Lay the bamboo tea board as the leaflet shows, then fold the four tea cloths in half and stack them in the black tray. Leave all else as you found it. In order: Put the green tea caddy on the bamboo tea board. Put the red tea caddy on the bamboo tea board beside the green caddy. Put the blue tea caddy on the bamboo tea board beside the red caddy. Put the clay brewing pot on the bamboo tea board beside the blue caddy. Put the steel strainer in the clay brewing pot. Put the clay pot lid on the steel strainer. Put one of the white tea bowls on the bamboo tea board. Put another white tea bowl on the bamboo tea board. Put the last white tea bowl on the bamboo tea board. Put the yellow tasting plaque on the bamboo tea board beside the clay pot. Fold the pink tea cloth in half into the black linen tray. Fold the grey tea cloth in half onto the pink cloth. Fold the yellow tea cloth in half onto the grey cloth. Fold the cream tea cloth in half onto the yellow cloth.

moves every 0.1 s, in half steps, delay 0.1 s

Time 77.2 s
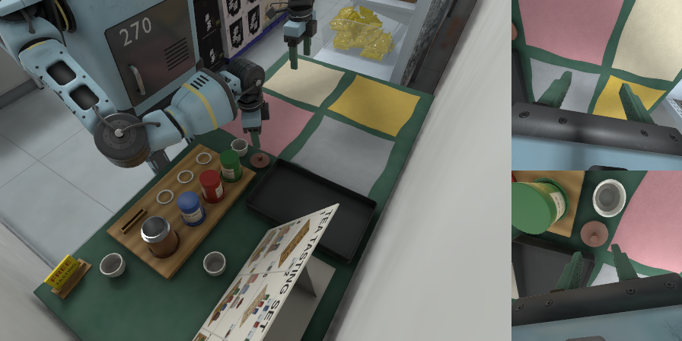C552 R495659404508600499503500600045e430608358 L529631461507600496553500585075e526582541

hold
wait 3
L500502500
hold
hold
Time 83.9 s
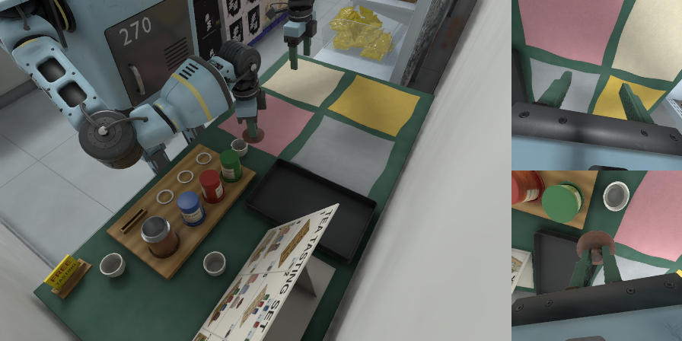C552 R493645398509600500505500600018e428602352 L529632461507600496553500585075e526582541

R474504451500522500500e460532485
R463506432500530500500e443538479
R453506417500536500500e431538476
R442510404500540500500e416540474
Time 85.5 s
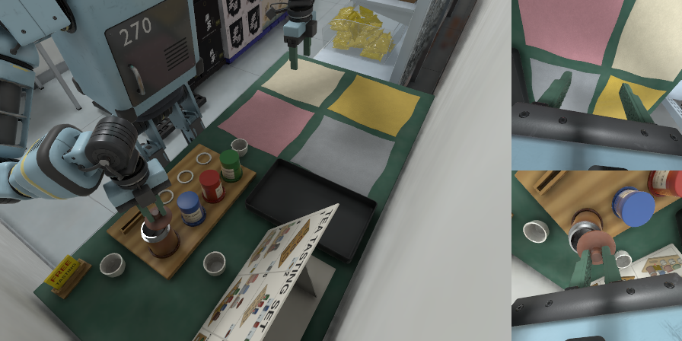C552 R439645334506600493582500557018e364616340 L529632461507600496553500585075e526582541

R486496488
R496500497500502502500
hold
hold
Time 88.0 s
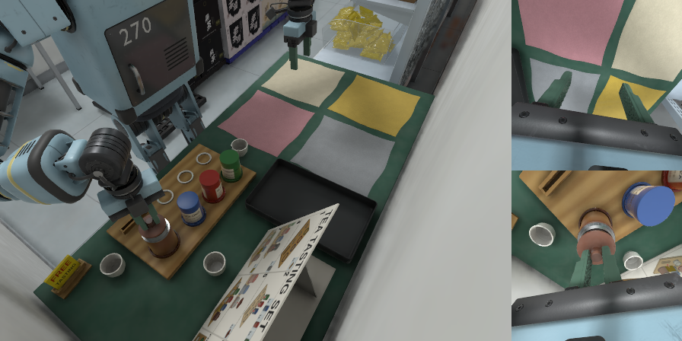C552 R436649332505600492584500555018e358610338 L529632461507600496553500585075e526582541

R500506500
R500506500
R502506500
R502506500
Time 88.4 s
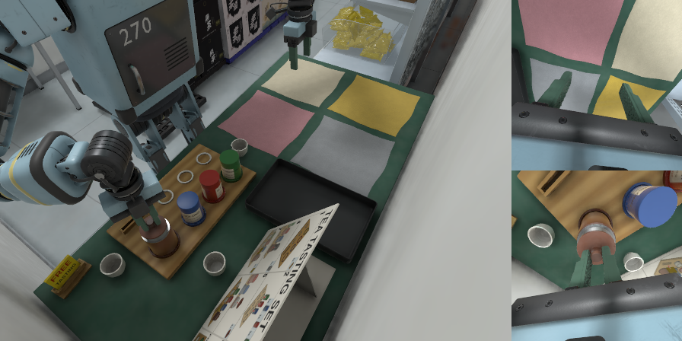C552 R436650332505600492584500555018e358610338 L529632461507600496553500585075e526582541

R500506500
R500500500
R500498500
hold
hold
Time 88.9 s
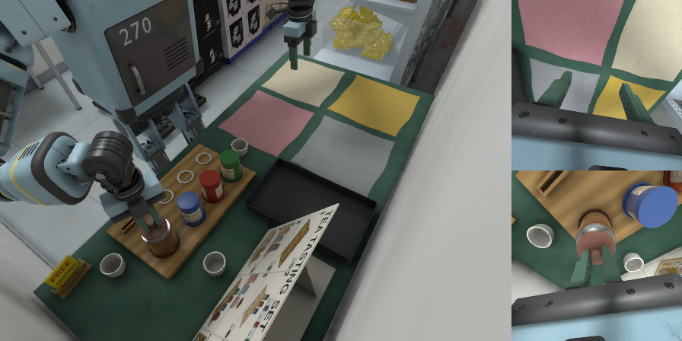C552 R436651332505600492584500555018e358610338 L529632461507600496553500585075e526582541

hold
hold
R500500498500500498522 L495500495500502500500
L486502488500504500500
L477506477500506500500
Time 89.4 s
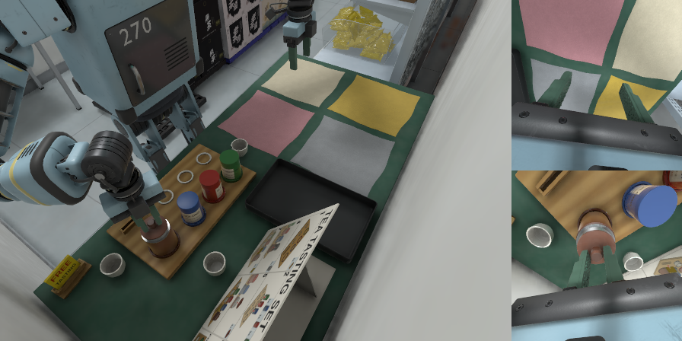C552 R436650332506600492584500555029e357610338 L529632461507600496554500584075e526582541

R500500502500500502505 L468512468502508502500
R500494500 L458516457502510504500
R500486500500500500504 L451518450502512504500
R506478497 L445518448502514502500
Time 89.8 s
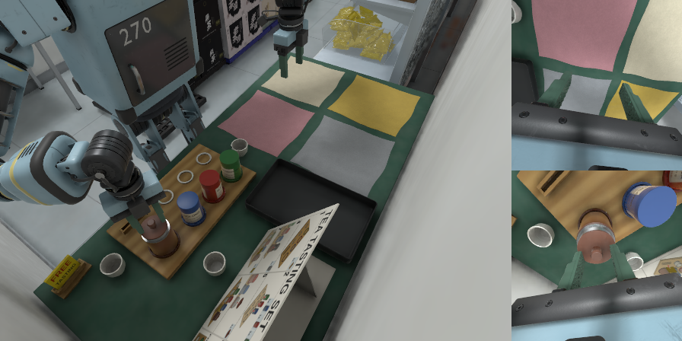C552 R436650332505600492584500555045e358610338 L521634453506600496559500581075e529585533

R511472495500502500506e515486488 L443518447502516502500
R523472491502506500500e526480483 L445518444502516502500
R534474486502508500509e538480481 L445518444502514504500
R548484484502510502500e553490485 L445520444502514504500
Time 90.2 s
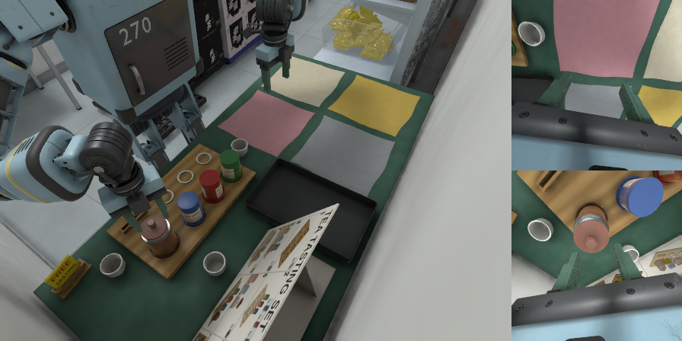C552 R439644331505600493585500552058e361607336 L509638441504600498568499573075e530591518

R558492479502512502508e563490486 L445518446500514504500
R564500476502512502500e565496492 L445520446500514502500
R563508474502512502505 L445524448502512502500
R560518476502512500500 L447528450502510502500
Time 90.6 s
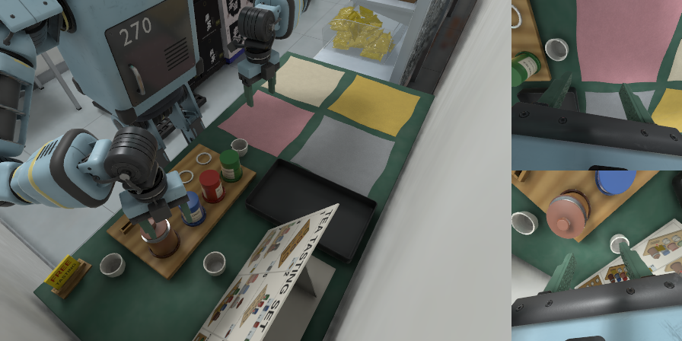C552 R452643326503600494589500545073e374606333 L497643430502600499575499566075e529596502

R554530479502508500500 L450534454500508502500
R548540482500506500500 L450540456500506502500e477520448
R542544485 L455544461e476520455
R533542488 L462542468e477522463
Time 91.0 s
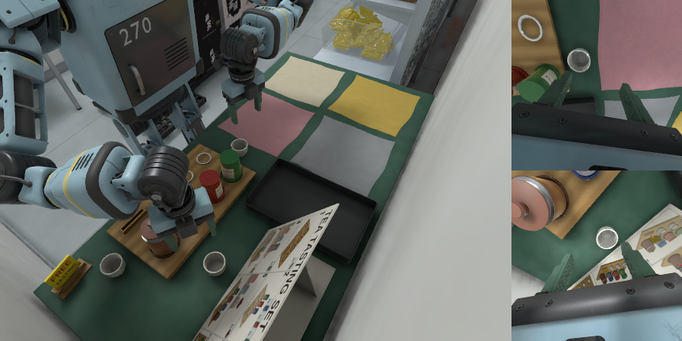C552 R463650321502600495592500539073e386608335 L486650420500600500578499562075e524601488

R523540491500500498503 L469536476
R517526494 L480524482
R512516497 L487516490
R506508499 L493508495
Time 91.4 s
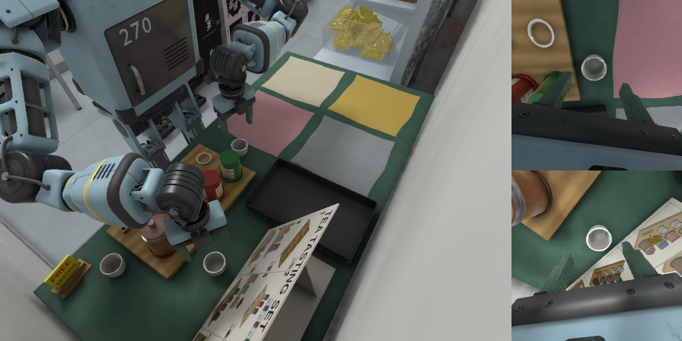C552 R468657319503600495592499539076e391610337 L480657415500600500578499562075e520605482

L498502498
hold
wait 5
R500502500
hold
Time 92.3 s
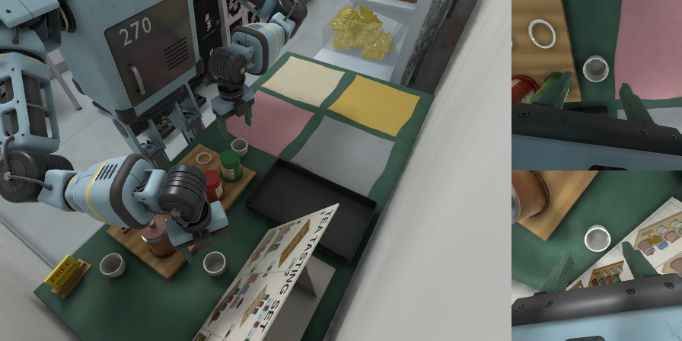C552 R468658319503600495592499539076e392610338 L480658415500600500578500562075e519606481

hold
hold
R500504500 L500504500500502500500
R500510498500500502497 L500510498500504500497
R502518498 L500516498500506500500
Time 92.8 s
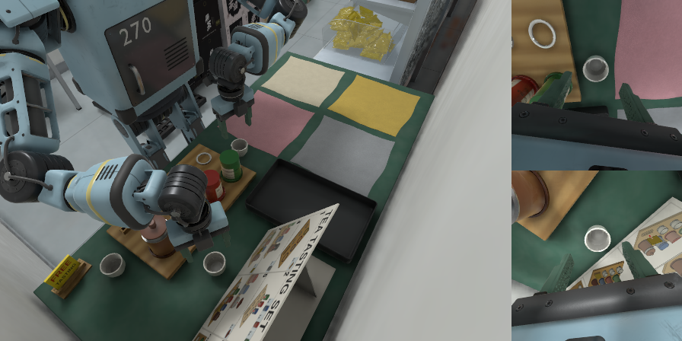C552 R468658319503600495592499539076e392611338 L480658415500600500579500562075e519606481

R504522498 L502522498500508500500
R503530496 L502530498500510500500
R503536496 L500536498500512500496
R501540496 L500538498500510500500
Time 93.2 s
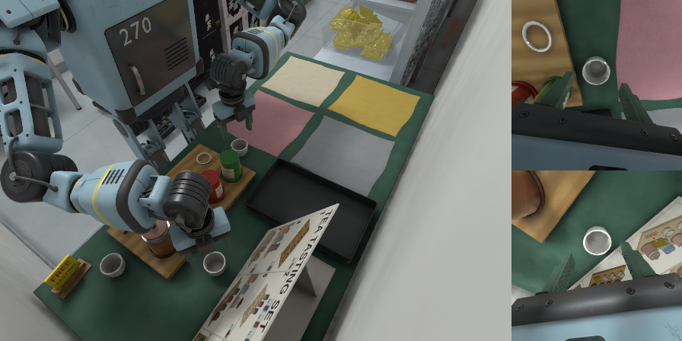C552 R469663319502600495592500539073e393612339 L480663414500600500582500557072e519607481

R502538498 L502536498498508500500
R502534498 L502536500
R502532498 L500534500500502500500
R500528500 L500526500
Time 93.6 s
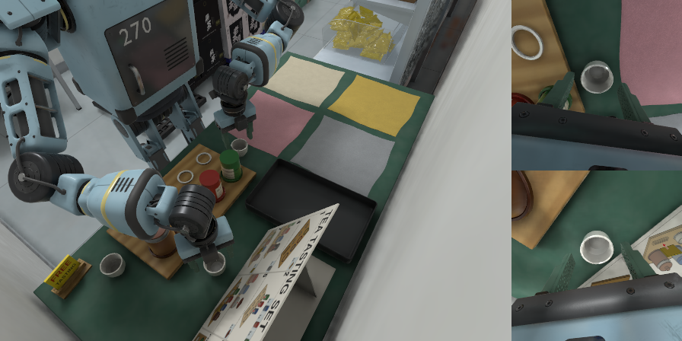C552 R469671318502600495592500539073e394614341 L480671414500600499585500552068e517610482

R500522500 L500520500
R500516500 L500516500
R500510500 L500512500
R500504500
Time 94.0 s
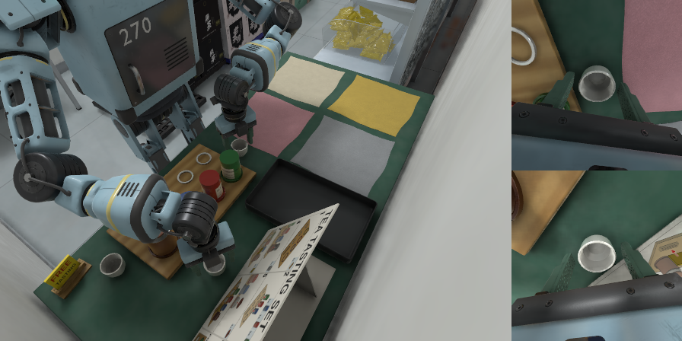C552 R469676318502600495592500539073e394616342 L480676414500600500586500552068e516612482

R500502500
hold
hold
R500498500500500500496 L500500500500500500496
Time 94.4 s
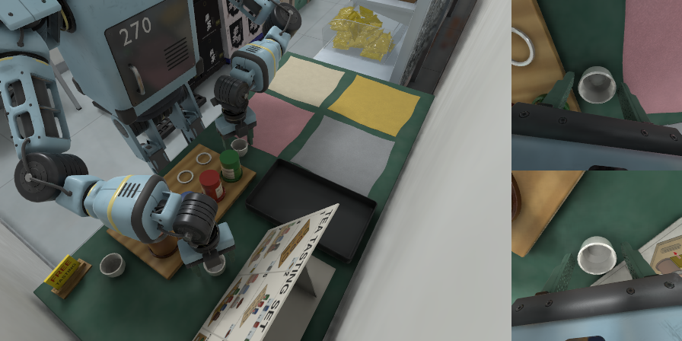C552 R469677318502600495592500539073e395616342 L480676414500600500586500552068e516612482

hold
R500500500500500500496 L500500500500500500496
R500500500500500500496 L500500500500500500496
R500500500500500500496
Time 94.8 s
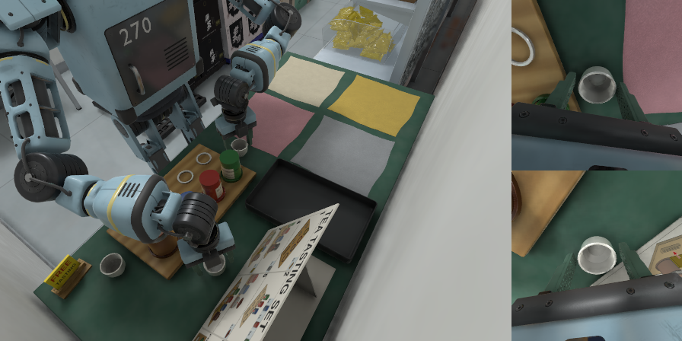C552 R469677318502600495592500539067e394616342 L480676414500600500586500552063e516612482

R500500500500500500496 L500500500500500500496
R500500500500500500496
R500500500500500500496 L500500500500500500496
R500500500500500500496
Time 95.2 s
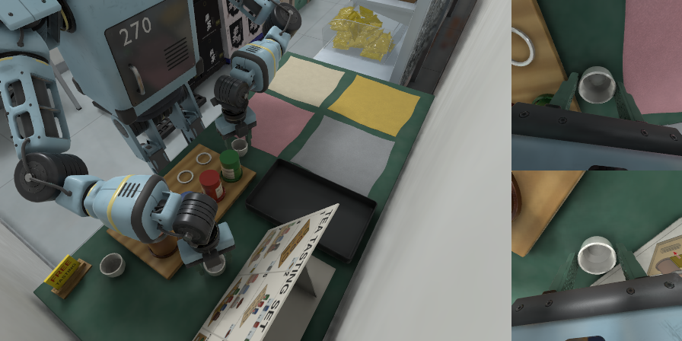C552 R469677318502600495592500539059e394616342 L480676414500600500586500552056e516612482

R500500500500500500496 L500500500500500500496
R500500500500500500496
R500500500500500500496
L500500500500500500506
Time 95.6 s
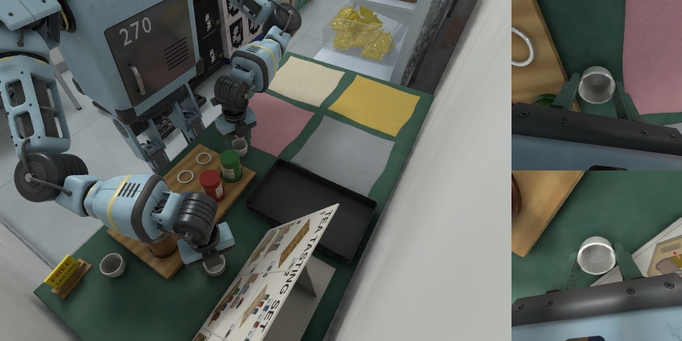C552 R469677318502600495592500539052e394616342 L480676414500600500586500552051e516612482

R500500500500500500496
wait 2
L500490500
L500480500
L498468500
L494458499e511480493
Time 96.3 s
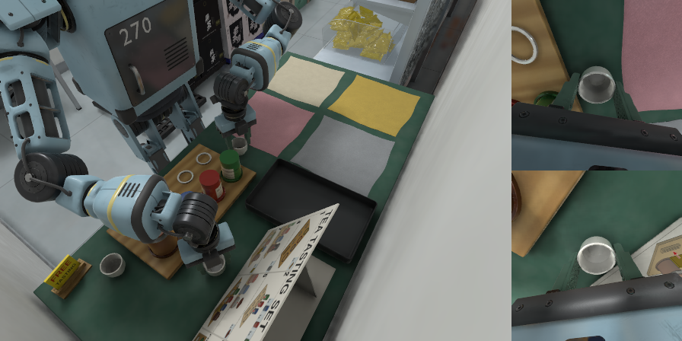C552 R469677318502600495592500539052e394616342 L480674414500600500586500552051e516612482

L483452494
L470456490
L454468486
L441478481
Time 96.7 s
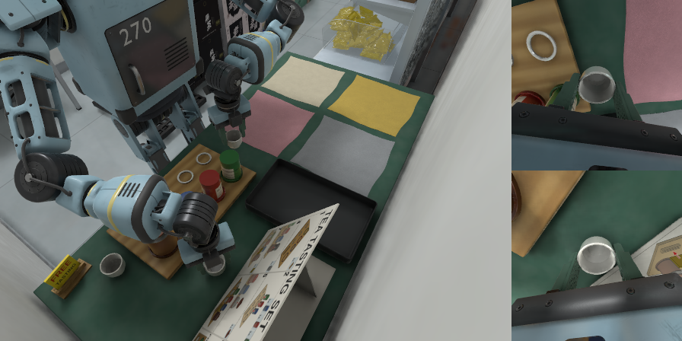C552 R469677318502600495592500539052e394616342 L475664413500600500586500552051e517608479

L431488476
L426496475500500502500
L433504478
L441510481
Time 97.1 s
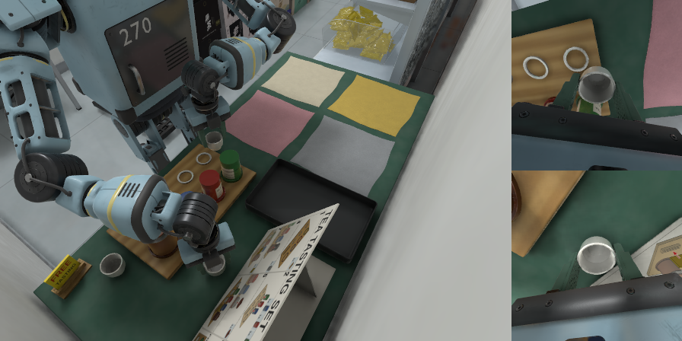C552 R469677318502600495592500539052e394616342 L460662408500600500586500552051e510610469

L458512485
L472512489
L485512496
L494510499
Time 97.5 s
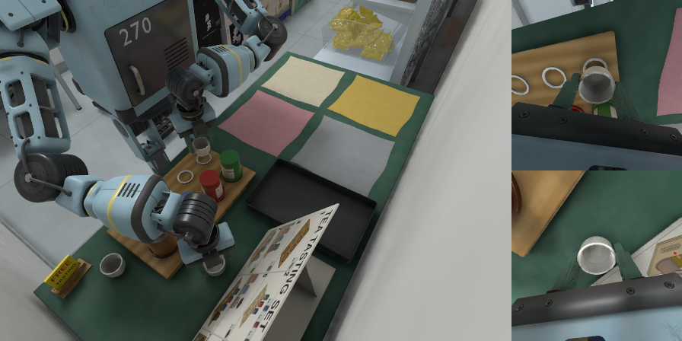C552 R469677318502600495592500539052e394616342 L452665405500600500586500552051e504613463

L498506500
L500502500
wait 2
L500502500e501494496
L500506500
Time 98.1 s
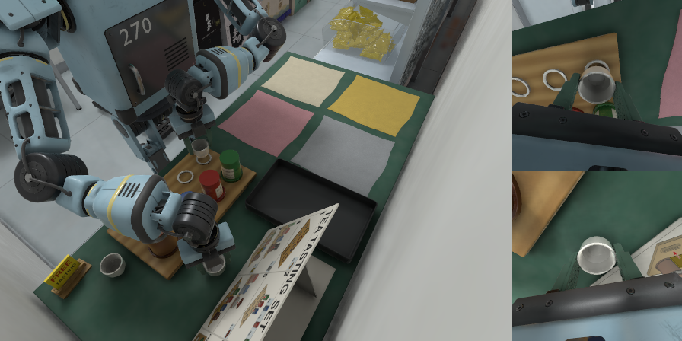C552 R469677318502600495592500539052e394616342 L452666405499600500586501551051e503613463

L500510500
L500512500
L500510500
L500508500
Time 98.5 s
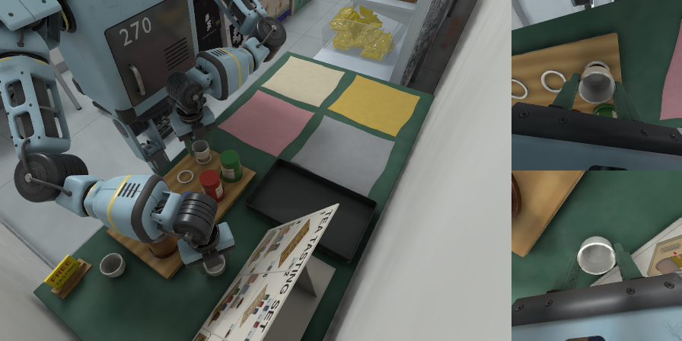C552 R469677318502600495592500539052e394616342 L452668405499600500586501552051e503613463

L500508500
L500508500
L500508500
L500508500
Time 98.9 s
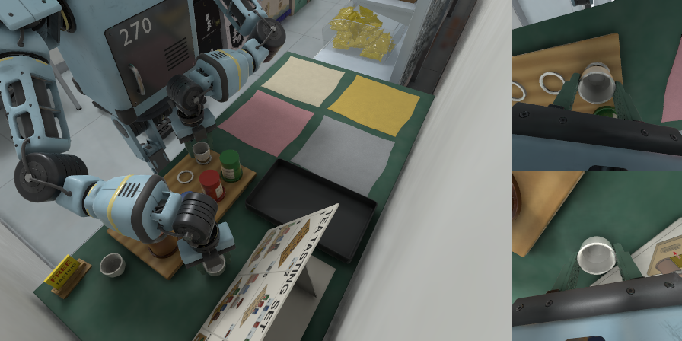C552 R469677318502600495592500539052e394616342 L452669405499600500586501552051e503614463

L500506500
L500504500
L500504500
L500506500
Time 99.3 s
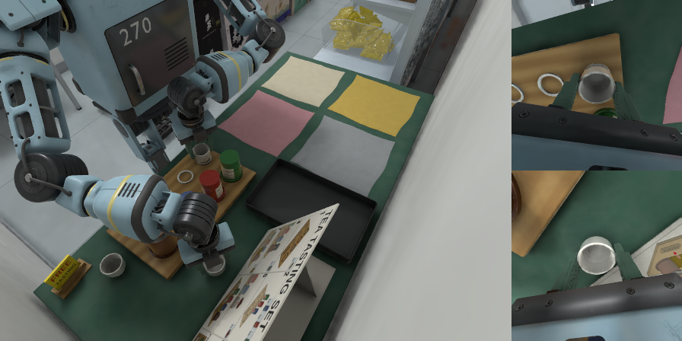C552 R469677318502600495592500539052e394616342 L452671405499600500586501552051e503615464

L500506500
L500506500
L500500500
hold
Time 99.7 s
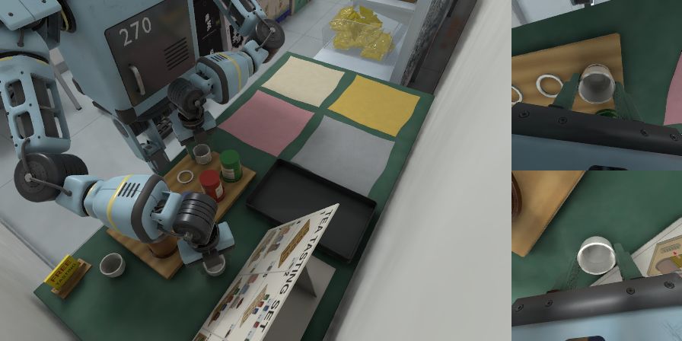C552 R469677318502600495592500539052e394616342 L452672405499600500586501552051e502615464

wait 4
L500500500500500500517
hold
hold
hold
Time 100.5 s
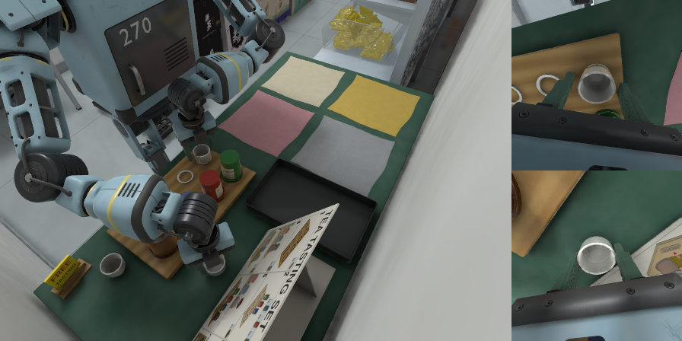C552 R469677318502600495592500539052e394616342 L452672405499600500586501552068e502615464

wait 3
R500492500 L500492500
R500480500 L500482500
R500464500 L500468500
R500452500 L502458502
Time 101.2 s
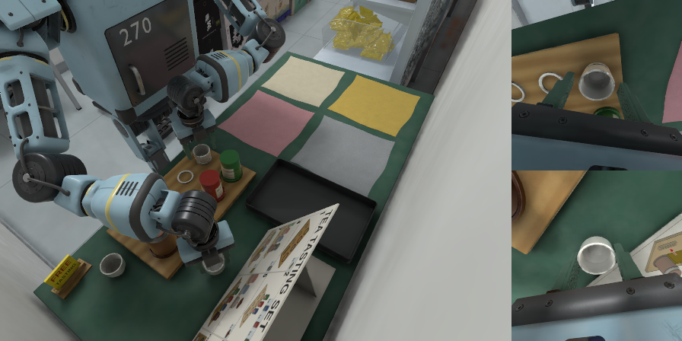C552 R469674318502600495592500539052e394615342 L452669405499600500586501552068e503614464

R500436500 L507450509500498500500
R500426500 L516448516500496500500
R499424504 L528454527500494500500
R496430513500498500500 L537462536502492500500
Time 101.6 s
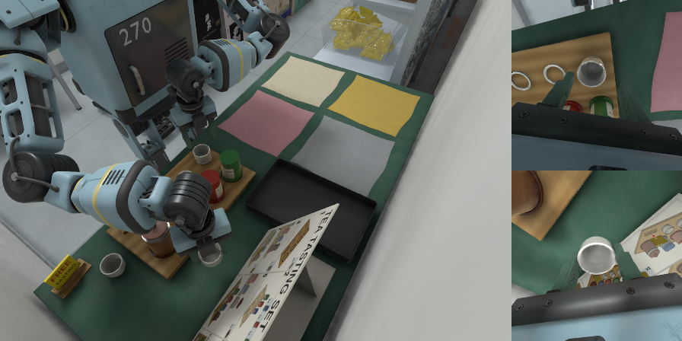C552 R469660318502600495592500539052e393612339 L454658407499600499585501553068e506611464

R489442526500494500500 L546470545502490500500
R483458538500492500500 L553476550500490500503e545484553
R476478553500490502500 L555482554500490500500e553466556
R474488564500488502500e471504498 L555482554500488500500e552458558
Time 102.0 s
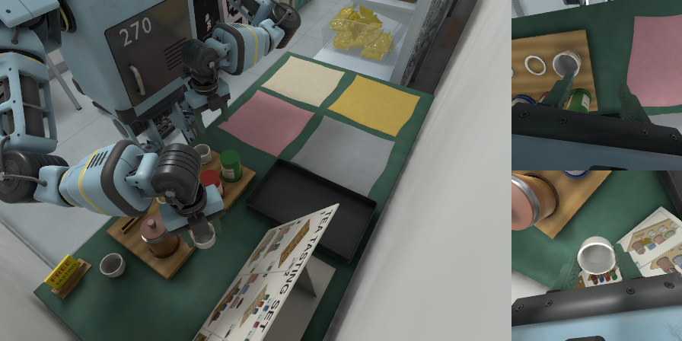C552 R466649325503600495590500543052e391609337 L464652417499600500581501559071e514608473

R471494572502486500500e467494492 L557482553500488500500
R467500577502484500500e467492492 L557482555502488500500
R466502579502484500500e471496494 L557482555502488500500
R467500577500484500500e477490493 L557482553500488498500
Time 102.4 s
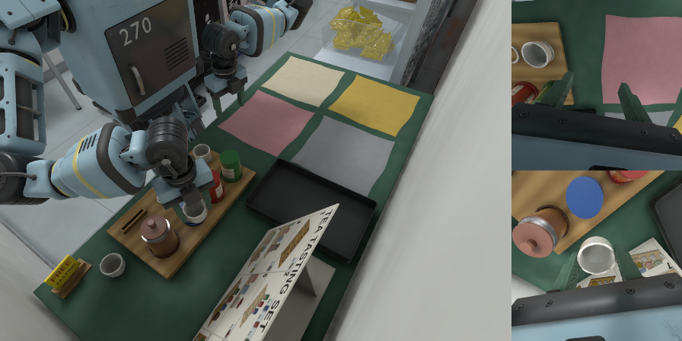C552 R460648340503600495585500553052e384609336 L477648429500600500575500566071e524602487

R467502577500486502500e483494494 L555484554500490500500
R469498576502486500500e490500499 L555480554500490500503
R467502577502484502500e492498497 L555482556502488500500
R467500577500484500500e498494496 L557480553502488500500
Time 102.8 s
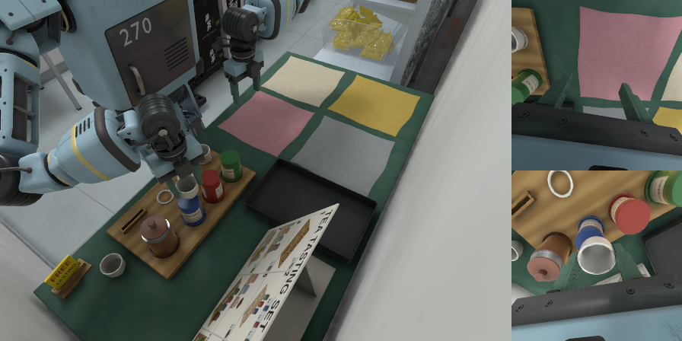C552 R453648357504600496579500562052e380608335 L489644440500600500569500572074e529597504

R469500576500484500500e502502502 L557482553500488500500
R469502576500486500500e506504503 L553484552500490500500
R470508570500488500500e510500501 L546486545502492498500
R472518564502488502500e511508505 L539488535502492500500
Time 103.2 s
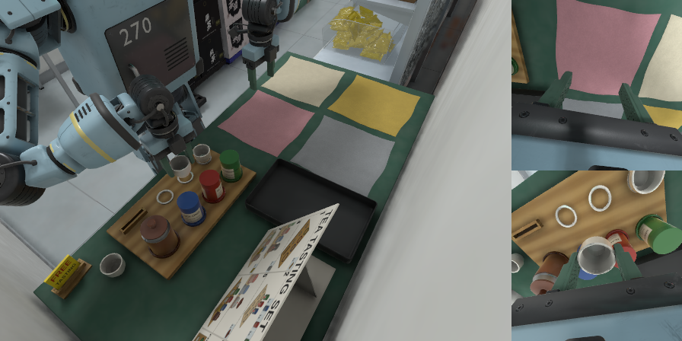C552 R446648373504600495571500570052e380608335 L501641452500600500563500577074e530591521

R476532553502490502500e506520513 L528492527500494500500
R483540542500494500500 L518494518500496500500
R488548530 L509496509
R492552517
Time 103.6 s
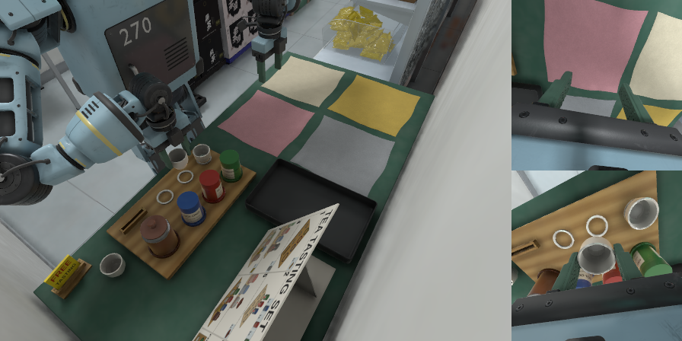C552 R442655384504600496567500574052e381612337 L506639457500600500560500580074e529587530

R497546508
R498536502
R500524500
R500516500
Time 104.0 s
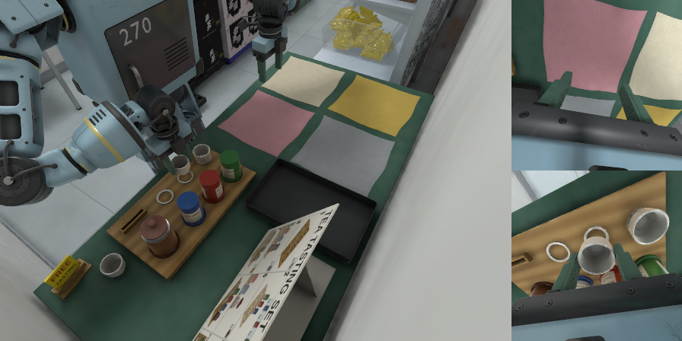C552 R441665386504600496567500574052e379616339 L506639457500600500560500580074e529587530

hold
hold
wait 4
R500498500
hold
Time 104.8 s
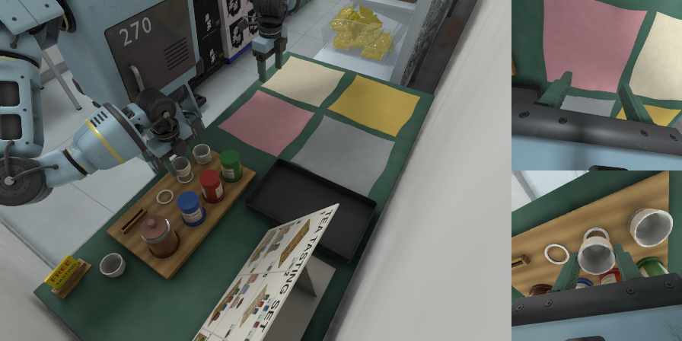C552 R441666386504600496567500574052e379616340 L506639457500600500560500580074e529587530

hold
hold
R500502500
R498506502
R497508504
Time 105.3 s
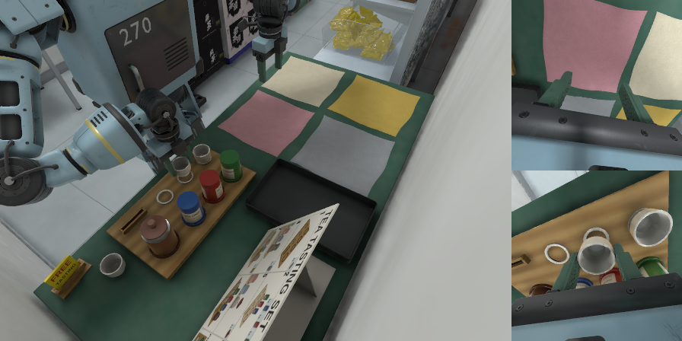C552 R441666386504600496567500574052e379616340 L506639457500600500560500580074e529587530

R497510504
R498510502
R500510500
R500510500
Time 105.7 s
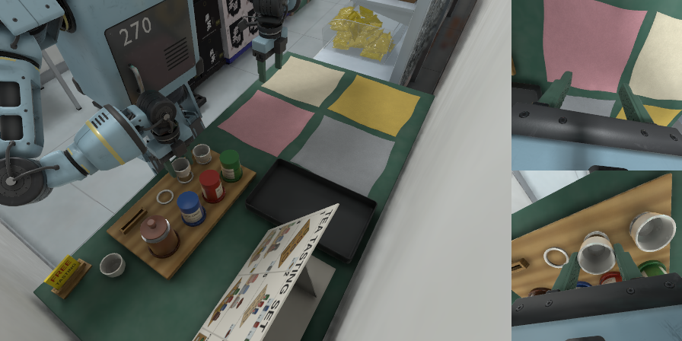C552 R440668386504600496567500574052e378617341 L506639457500600500560500580074e529587530

R500510500
R500510500
R500510500
R500508500
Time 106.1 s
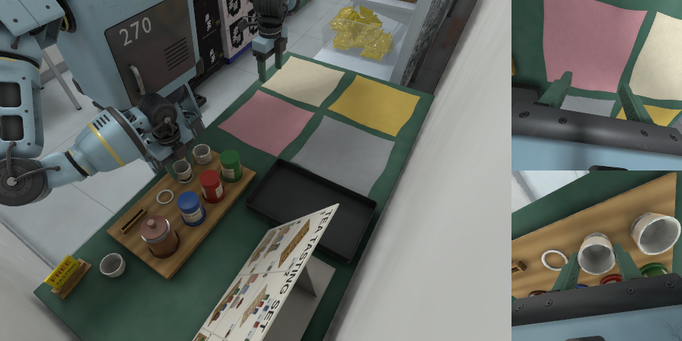C552 R440670386504600496567500574052e378618341 L506639457500600500560500580074e529587530

R500506500
R500504500
R500504500
R500506500
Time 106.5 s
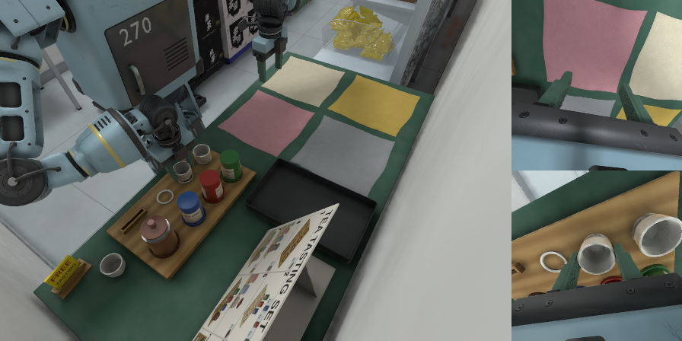C552 R440672386504600496567500574052e378618341 L506639457500600500560500580074e529587530

R500506500
R500506500
R500500500
hold
